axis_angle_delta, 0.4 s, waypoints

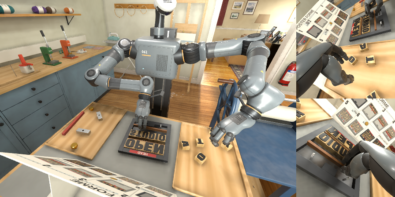R 465 41 35, 10 -2 -100, 99 10 9, 3, tips 17 37 123, 24 56 125, 6 56 125, -13 42 56. L 514 388 112, 0 0 -100, -63 78 0, 47, tips 17 -15 123, 26 -79 125, 6 -78 125, -13 -40 66. Base. Camera 945 201 538, -80 -23 -55, -29 96 2

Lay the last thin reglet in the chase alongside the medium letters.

right position: 0.6 0.0 -1.0; rotation: 0.75 -0.66 0.12 2.4; gripper: 0.0; thumb: 0.2 1.4 -0.5; index: -0.1 -0.8 -0.3; middle: 0.0 -0.7 -0.3; ring: 0.0 0.0 0.0
left position: 0.0 0.0 0.0; gripper: 4.7; thumb: 0.0 0.0 0.0; index: 0.0 0.0 0.0; middle: 0.0 0.1 0.0; ring: 0.0 0.0 0.0
